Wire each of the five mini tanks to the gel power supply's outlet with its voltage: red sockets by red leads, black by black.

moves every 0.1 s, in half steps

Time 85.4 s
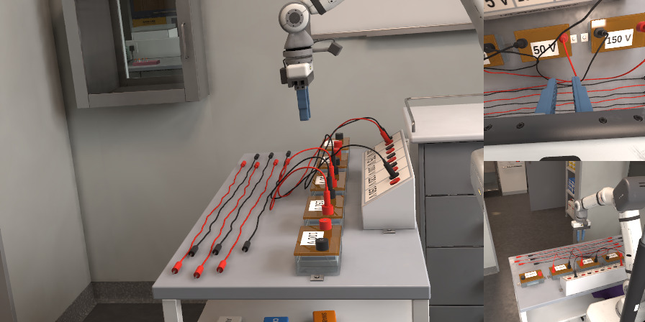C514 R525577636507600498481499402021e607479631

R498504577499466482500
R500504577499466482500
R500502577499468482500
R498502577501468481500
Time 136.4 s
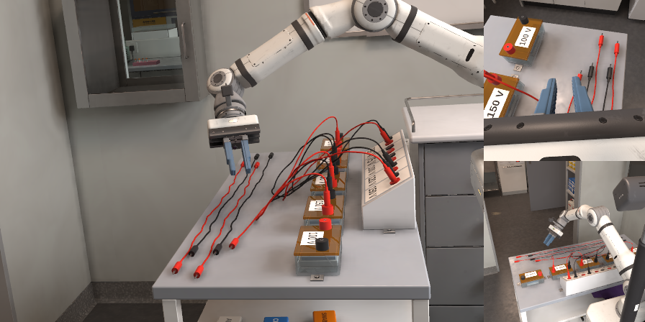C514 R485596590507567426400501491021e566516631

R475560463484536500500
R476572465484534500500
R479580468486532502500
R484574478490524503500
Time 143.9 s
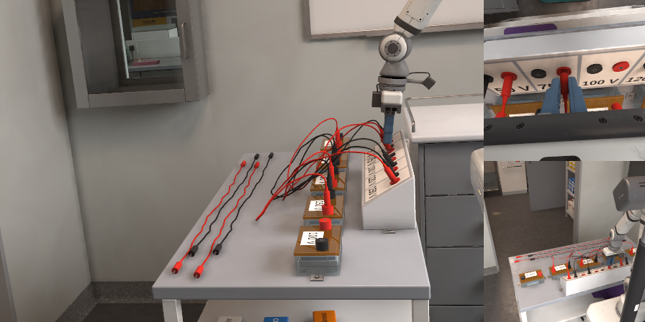C514 R577600654489599502481500402011e639470632

R512518497
R510516497
hold
hold
R506508498
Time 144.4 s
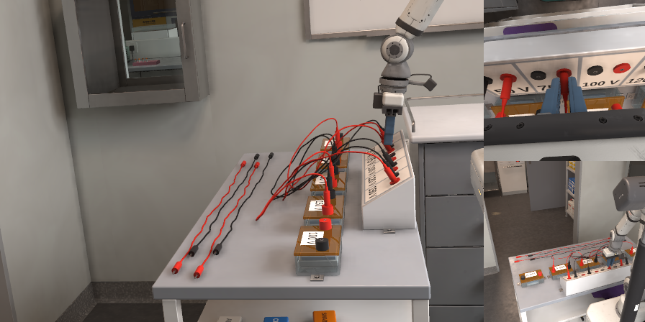C514 R577601654488599502481500402011e639470632

R504504499498500494510
R504502499
hold
hold
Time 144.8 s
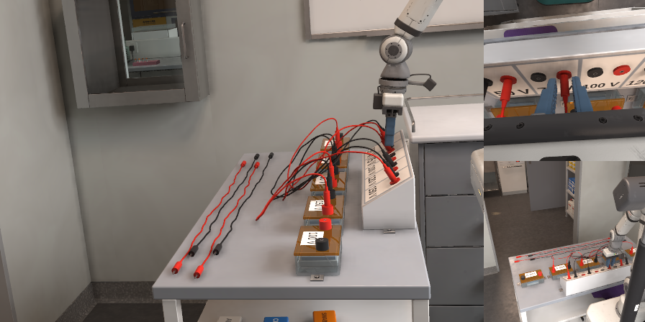C514 R578601653491600501481499402021e638470633

hold
hold
R500474500
R501448502500498500500
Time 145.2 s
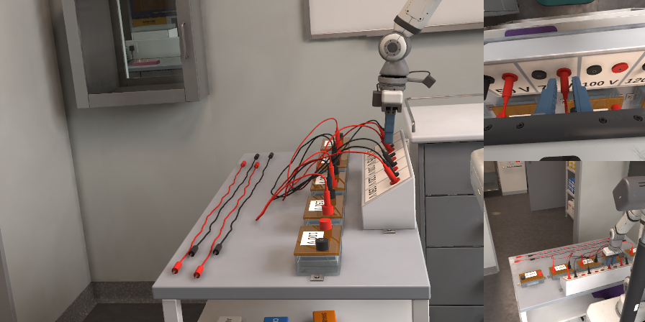C514 R578598654491600501481499402021e640470632

R497420511499492496500
R488408526497484490500
R472416543497476482500
R463436556499470480500
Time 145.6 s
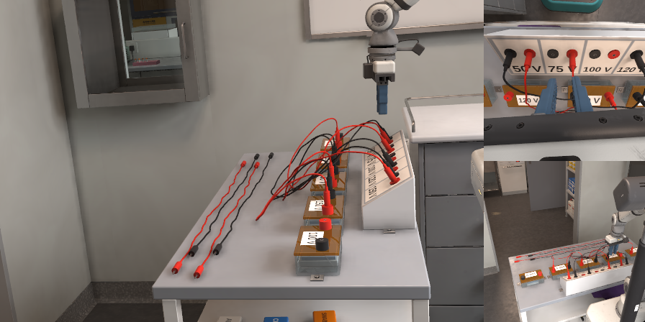C514 R574580660499600499494499400021e647469630

R454460566500468477500
R452476573500468477500
R449490578502468477500
R445496581504466478500
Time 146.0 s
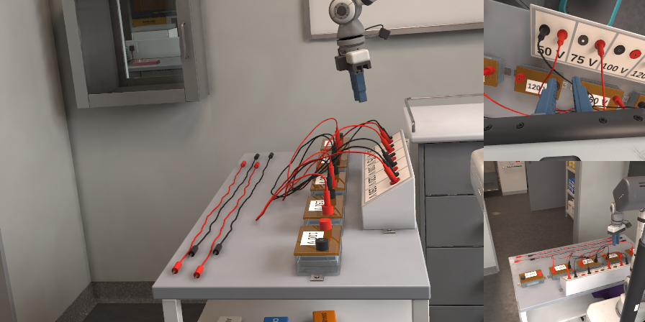C514 R564576675515599501517498402021e631471638

R444502582507466479500
R442504584507468479500
R443506586507468479500
R443506586509468481500
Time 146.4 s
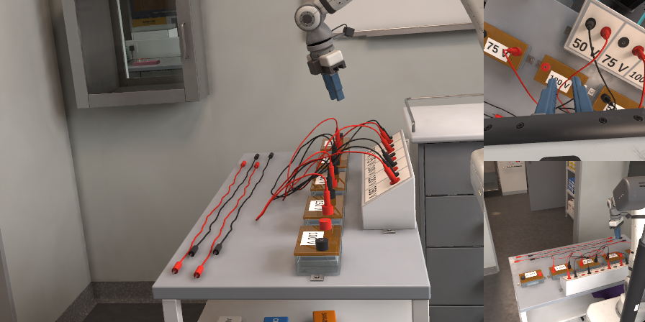C514 R551577693529595511540498408021e612479647

R443506586511468480500
R441506587512468482500
R441506589512468482500
R441504589514468484500
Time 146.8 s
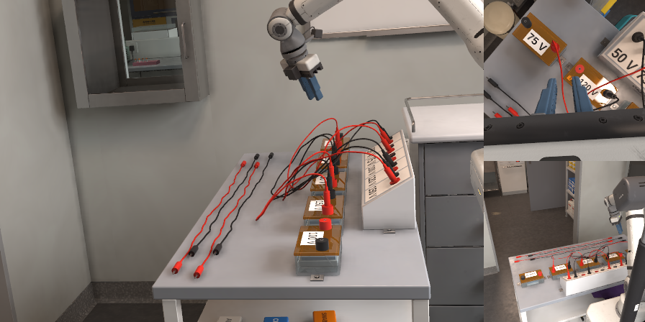C514 R539578711537589525560498420021e596489656

R439504587516466483500
R439506587517466485500
R440512585517466485500
R444516582517468487500
